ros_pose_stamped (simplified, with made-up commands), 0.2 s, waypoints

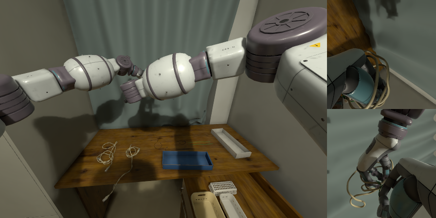R 859 29 645, 68 -60 -42, 62 16 76, 0, tips 22 50 134, 28 64 136, 9 56 79. L 948 17 697, 23 -96 17, -44 5 89, 0, tips 14 -49 153, 30 -58 153, 6 -64 155. Base. Head 0 23. Camera 178 0 769, 92 0 -39, 0 -100 0
right_pose: {position: {x: 0.8587, y: 0.0293, z: 0.6445}, orientation: {x: 0.642, y: 0.547, z: 0.074, w: 0.531}}
right_gripper: {position: 0.0000}
right_thumb: {thumb_x: 0.0225, thumb_y: 0.0505, thumb_z: 0.1338}
right_index: {index_x: 0.0279, index_y: 0.0642, index_z: 0.1357}
right_middle: {middle_x: 0.0088, middle_y: 0.0557, middle_z: 0.0786}
left_pose: {position: {x: 0.9484, y: 0.0166, z: 0.6972}, orientation: {x: 0.641, y: -0.063, z: 0.252, w: 0.722}}
left_gripper: {position: 0.0000}
left_thumb: {thumb_x: 0.0137, thumb_y: -0.0492, thumb_z: 0.1535}
left_index: {index_x: 0.0299, index_y: -0.0577, index_z: 0.1532}
left_middle: {middle_x: 0.0059, middle_y: -0.0637, middle_z: 0.1553}
base: {forward: 0.0000, left: 0.0000, turn_left: 0.000}
head: {pan: -0.001, tilt: 0.400}

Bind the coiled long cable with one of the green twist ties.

right_pose: {position: {x: 0.8599, y: 0.0291, z: 0.6424}, orientation: {x: 0.648, y: 0.556, z: 0.091, w: 0.513}}
right_gripper: {position: 0.0005}
right_thumb: {thumb_x: 0.0245, thumb_y: 0.0465, thumb_z: 0.1328}
right_index: {index_x: 0.0279, index_y: 0.0702, index_z: 0.1347}
right_middle: {middle_x: 0.0088, middle_y: 0.0557, middle_z: 0.0856}
left_pose: {position: {x: 0.9495, y: 0.0169, z: 0.6970}, orientation: {x: 0.640, y: -0.063, z: 0.254, w: 0.722}}
left_gripper: {position: 0.0006}
left_thumb: {thumb_x: 0.0225, thumb_y: -0.0659, thumb_z: 0.1494}
left_index: {index_x: 0.0292, index_y: -0.0521, index_z: 0.1514}
left_middle: {middle_x: 0.0065, middle_y: -0.0576, middle_z: 0.1523}
base: {forward: 0.0003, left: 0.0000, turn_left: 0.000}
